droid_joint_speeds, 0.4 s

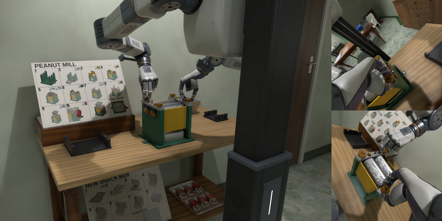R joints 15 41 -59 134 9 -75 45, 351 -80 979, 0 1 -100, 90 44 0, 20, tips 14 29 124, 24 63 125, 6 65 125, -10 43 56, -22 42 51. L joints 69 11 -91 63 98 -104 -138, 483 67 980, 0 -1 -100, 98 -20 0, 20, tips 15 -29 124, 24 -64 126, 6 -64 125, -10 -43 56, -22 -42 51. Torso joints 877. Base. Camera -586 644 1261, 81 -52 -28, -54 -84 1

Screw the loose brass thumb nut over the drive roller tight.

[-0.25, -0.59, 0.04, -0.13, -0.86, -0.92, 0.77, 0.93, -0.008, -0.045, 0.015, 0.003, 0.024, 0.007, 0.000, 0.024, 0.010, 0.000, 0.000, 0.000, 0.000, 0.000, 0.000, 0.21, -0.15, -0.46, 0.23, -0.25, -0.03, -0.90, 0.93, -0.002, 0.048, 0.013, 0.005, -0.030, 0.008, -0.001, -0.024, 0.010, 0.000, 0.000, 0.000, 0.000, 0.000, 0.000, 0.003, 0.000, 0.000, 0.000]
